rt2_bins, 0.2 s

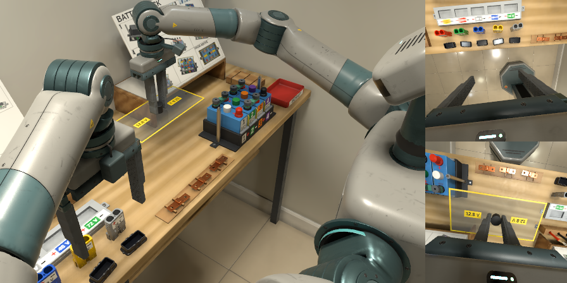R 705 -152 193, -2 0 -100, 7 100 0, 29. L 451 288 291, 0 0 -100, 0 -100 0, 128. Base. Camera 81 565 803, 41 -67 -62, -85 -53 0

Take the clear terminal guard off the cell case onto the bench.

0 137 149 106 128 128 128 255 128 128 128 128 128 128 0 128 128 128
